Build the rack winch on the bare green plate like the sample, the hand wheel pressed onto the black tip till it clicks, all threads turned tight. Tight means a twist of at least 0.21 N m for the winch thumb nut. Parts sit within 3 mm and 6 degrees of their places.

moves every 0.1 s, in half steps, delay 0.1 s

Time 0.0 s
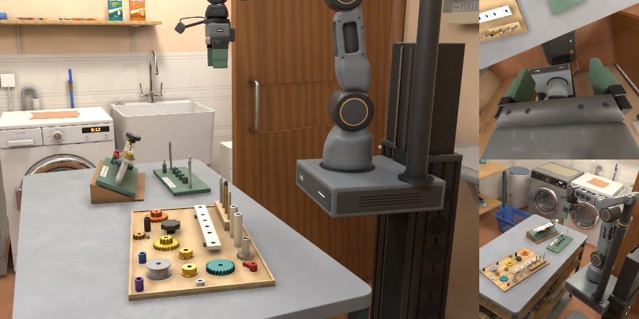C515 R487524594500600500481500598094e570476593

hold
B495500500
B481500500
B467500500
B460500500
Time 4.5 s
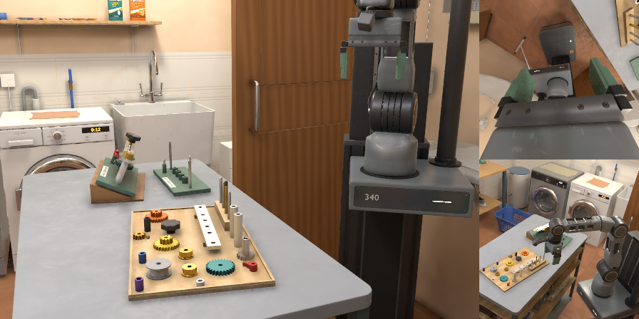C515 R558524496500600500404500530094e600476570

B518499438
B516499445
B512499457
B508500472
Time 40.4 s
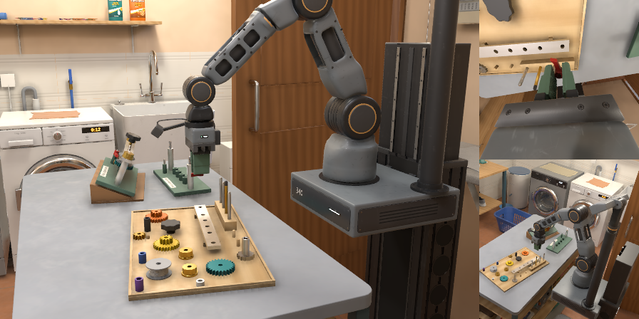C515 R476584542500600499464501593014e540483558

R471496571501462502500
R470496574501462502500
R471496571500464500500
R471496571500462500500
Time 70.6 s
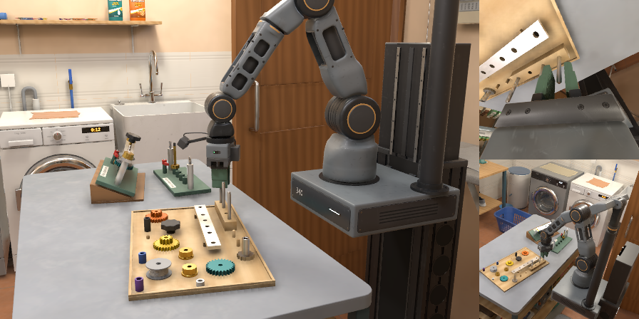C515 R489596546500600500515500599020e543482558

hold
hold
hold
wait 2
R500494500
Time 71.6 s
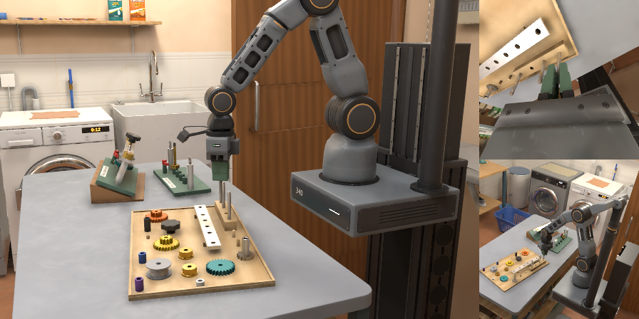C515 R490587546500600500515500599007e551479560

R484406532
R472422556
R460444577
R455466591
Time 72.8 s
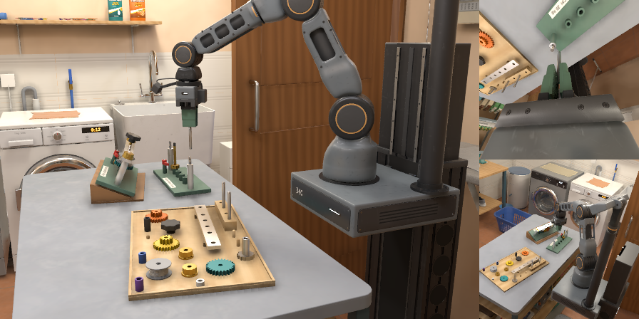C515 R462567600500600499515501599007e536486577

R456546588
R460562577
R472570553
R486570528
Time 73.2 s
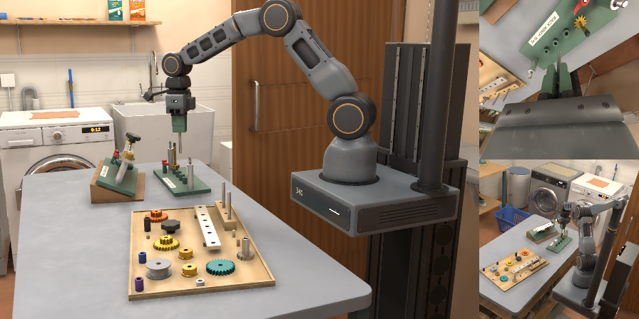C515 R454579617500600499515501599007e525497586

R494552509
R498530501
R500514500
hold
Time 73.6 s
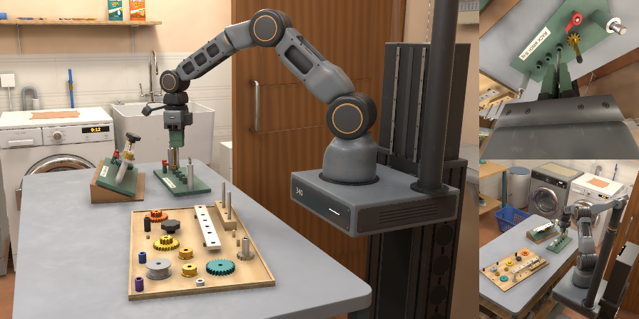C515 R453586618500600499515501599007e522500588

hold
hold
R502504499
R502508499
R502510499
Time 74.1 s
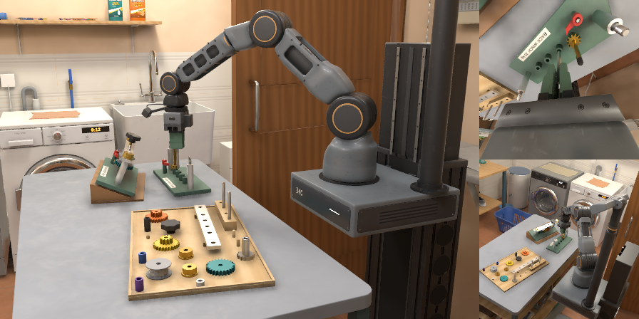C515 R453588618500600499515501599007e522500588

R500512500
R500518500
R500522500
R500518500
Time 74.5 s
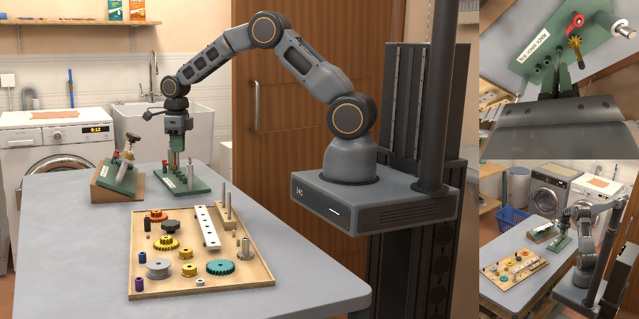C515 R453591618500600500515500599007e521501588

R500510500
R500506500
R500506500
hold
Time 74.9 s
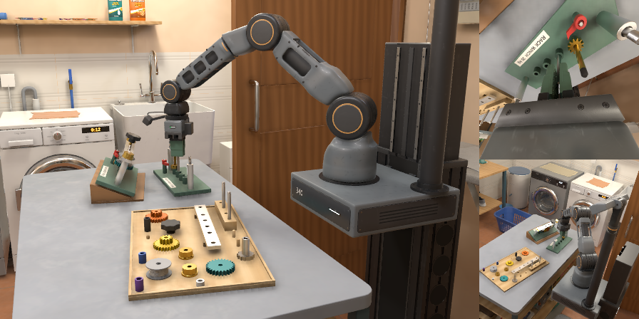C515 R453593618500600499515501599007e520502588

hold
hold
R500500500502500499510
R500500500502500499508
hold
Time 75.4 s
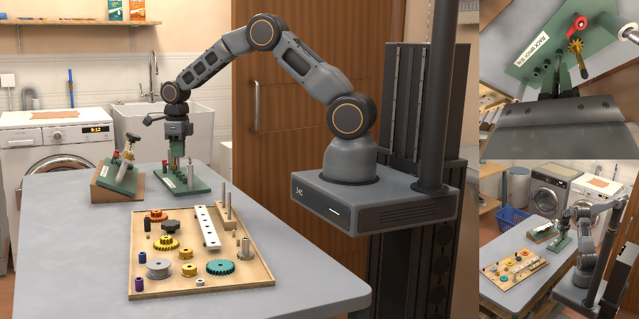C515 R453593618500600500515500599007e520502588

hold
hold
hold
R500486500
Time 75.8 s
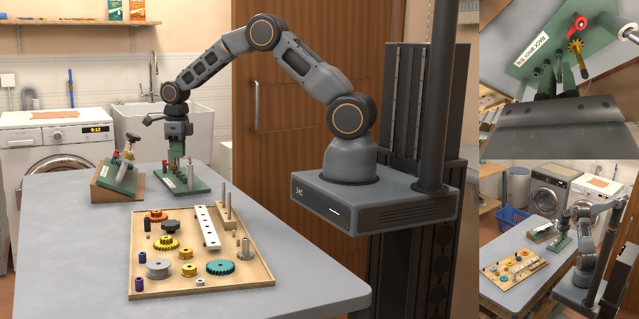C515 R453593618500600500515500599015e520502588

R500460500
R502438486
R507428460500504500500
R512440432499508498500
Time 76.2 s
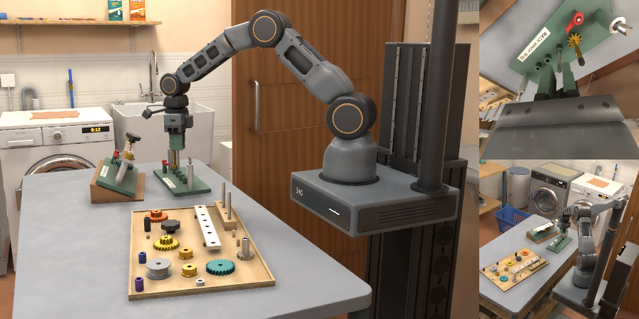C515 R454582614500600500516500599015e525496585

R515470406499510498500
R516496394500510500512
R518510390500510500500
R518514394498512501500
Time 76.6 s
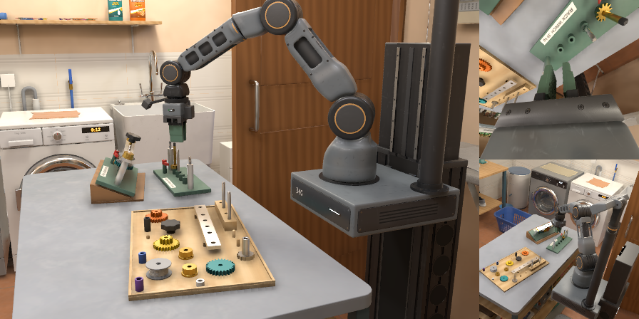C515 R458579592501600500523500597018e530490575

R518516394498512501500
R519518391500510500500
R517518392500510500500
R517518395497512500500
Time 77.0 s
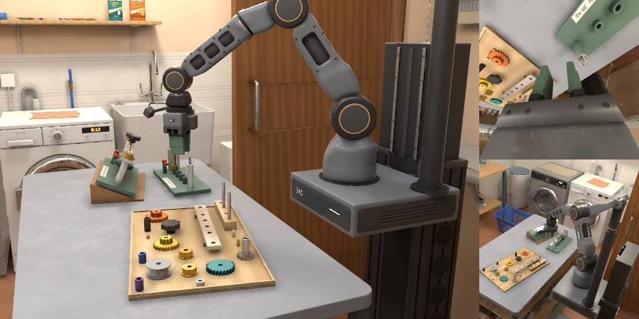C515 R462583568500600501532499595027e533487566

R517516392497512500500
R518516394500510500500
R519518391500510500500
R519520391497512500500
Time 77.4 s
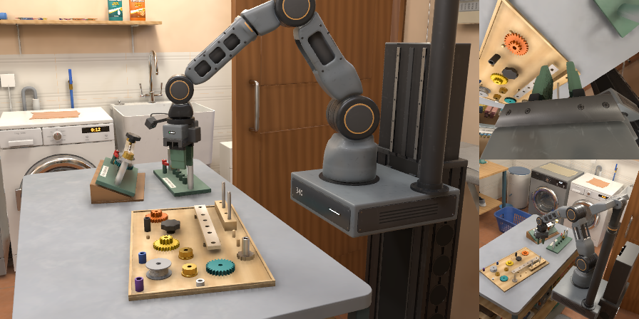C515 R466586548500600500539500592027e533487557

R517518395498512501500
R517516392500510500500
R519518391499510498500
R517518392497512500500
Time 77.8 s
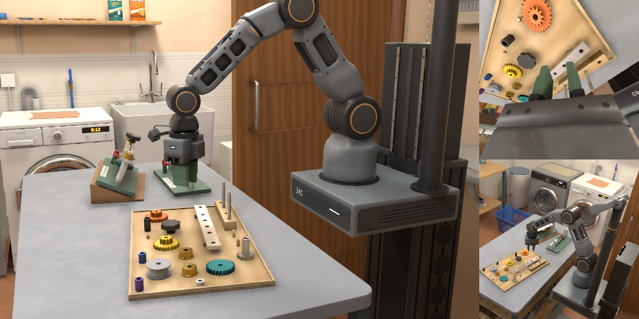C515 R470590524500600500546499589027e532490547

R516518394498512501500
R518518394500510500500
R517518392500510500500
R517518392498512501500
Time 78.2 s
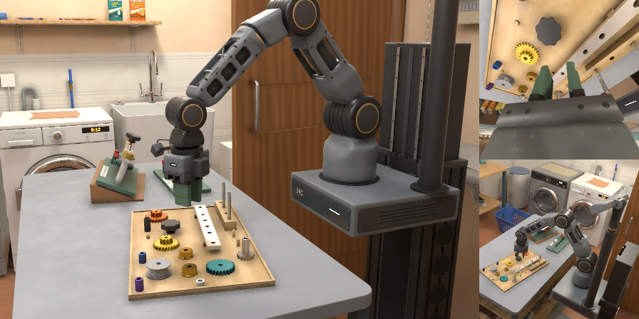C515 R475594497500600501555499584027e531495535

R517518392497512500500
R518518394497510500500
R517518395498510501500
R516518394500512500500
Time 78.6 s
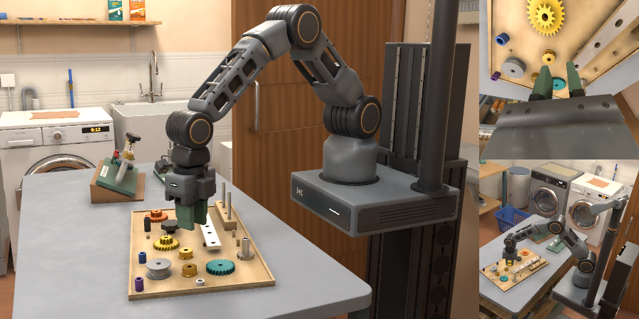C515 R478598477500600500561500579027e530503523

R517518392500512500500
R517520402498510501500
R515524419498508501500
R510526443
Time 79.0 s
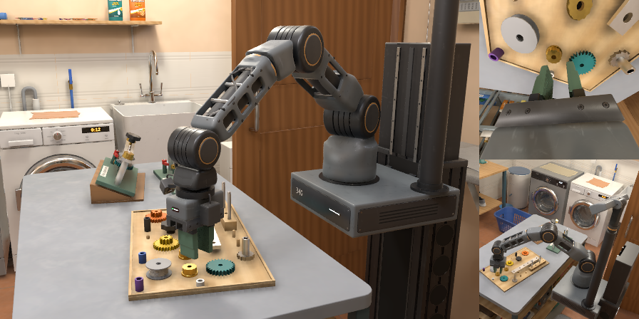C515 R483602454500600500568500574027e530516511

R503522470499502498500
R500514490
hold
R499500498498500501500
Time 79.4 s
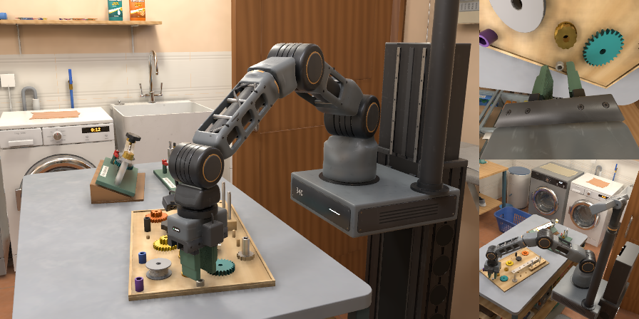C515 R484606448501600500569500573027e530520508

hold
hold
R501512502
R504522502
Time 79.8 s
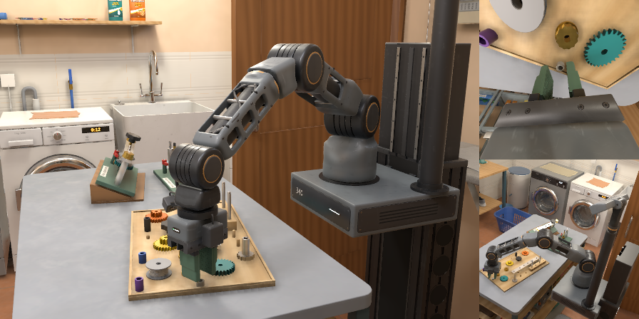C515 R484607448500600499569500573027e530520508

R504520502
R503512500
R500506500
hold
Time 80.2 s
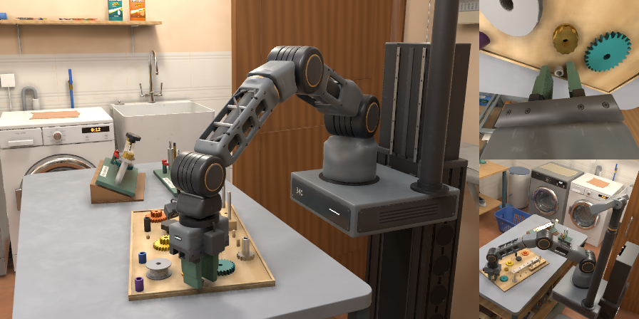C515 R484610448500600499569500573027e530522508

hold
R500498500500500500473
hold
R500500500
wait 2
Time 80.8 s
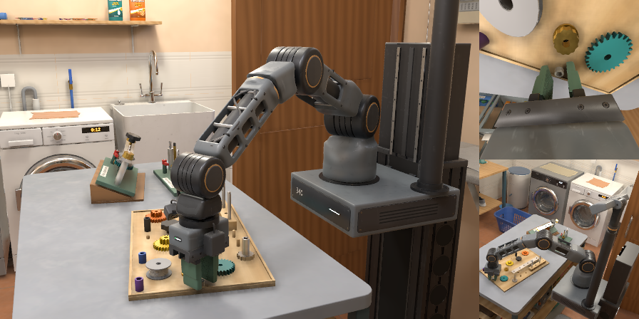C515 R484610448500600499569500573021e530522508

hold
hold
hold
R500496500
R499474506
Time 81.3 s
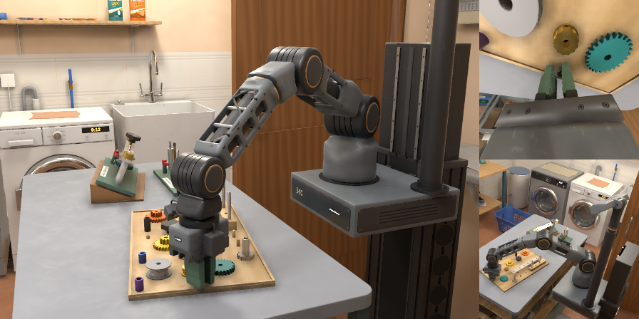C515 R484610448500600500569500573013e530522508

R496452515
R492444546500502500500
R487452580
R484464599
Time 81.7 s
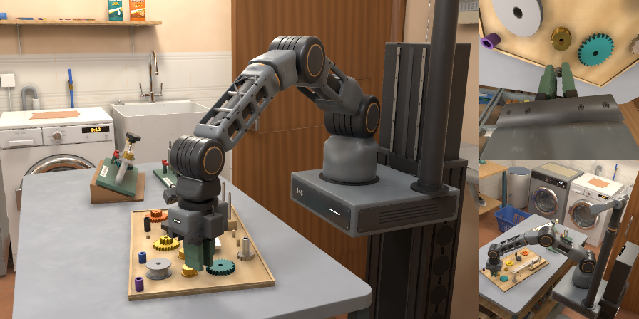C515 R482599458500600499569501572013e531510515

R483476605502502499500
R482482606
R483484608
R483484608
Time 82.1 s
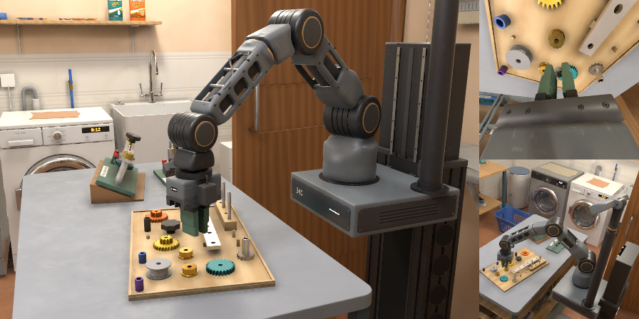C515 R478595481500600499570500571013e531499528

R482484606502502499500
R482484606
R483486605500502500500
R482486606
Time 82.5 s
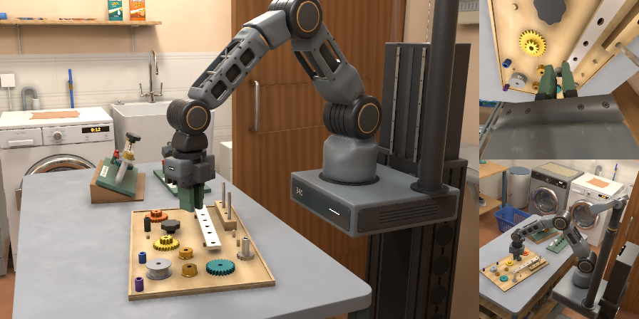C515 R474591505500600499571500570013e532492540

R482484606
R483484608503502500500
R483486608
R483486608502502499500
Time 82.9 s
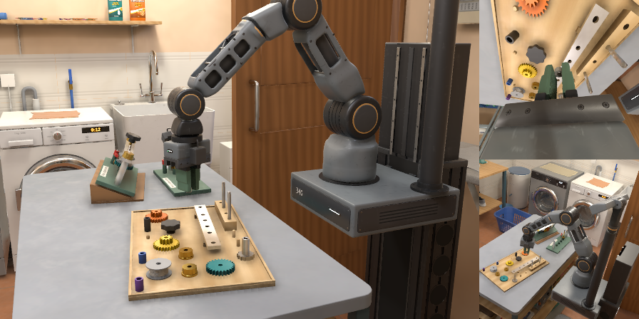C515 R471588528500600499572500570013e534488551

R483484608
R482484606
R482484606
R482486606501502502500
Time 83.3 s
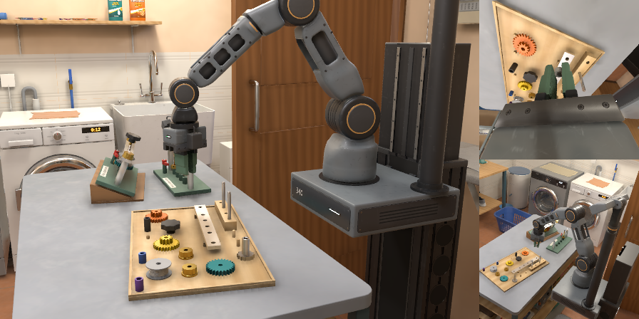C515 R467585549501600499572500569013e534486560

R482486606
R482484606502502499500
R480486607
R482490606502502499500
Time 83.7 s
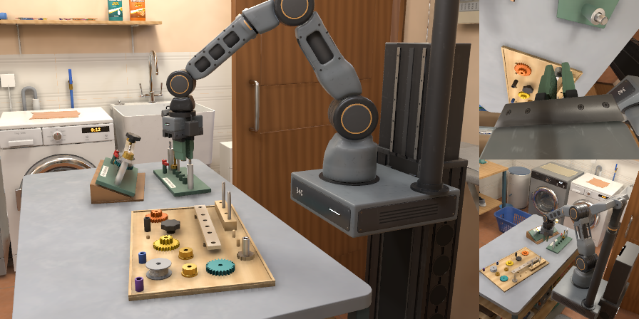C515 R463582573501600499573500568013e533487569

R483496608
R482506606501502502500
R482518603
R484542589
